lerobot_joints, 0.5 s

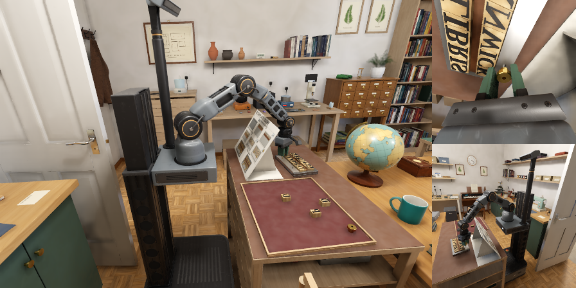R joints -18 54 80 0 45 71, 576 165 60, 1 0 -100, -80 -60 0, 26. Torso joints 578. Base. Camera 153 -907 574, 3 93 -38, 100 -5 -3
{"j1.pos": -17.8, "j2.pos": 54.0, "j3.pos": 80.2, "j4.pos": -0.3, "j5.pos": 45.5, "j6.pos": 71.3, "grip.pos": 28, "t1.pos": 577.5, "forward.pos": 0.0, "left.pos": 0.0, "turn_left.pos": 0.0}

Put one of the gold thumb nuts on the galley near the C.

{"j1.pos": -17.9, "j2.pos": 55.3, "j3.pos": 79.8, "j4.pos": -0.3, "j5.pos": 44.5, "j6.pos": 71.4, "grip.pos": 17, "t1.pos": 577.6, "forward.pos": 0.0, "left.pos": 0.0, "turn_left.pos": 0.0}
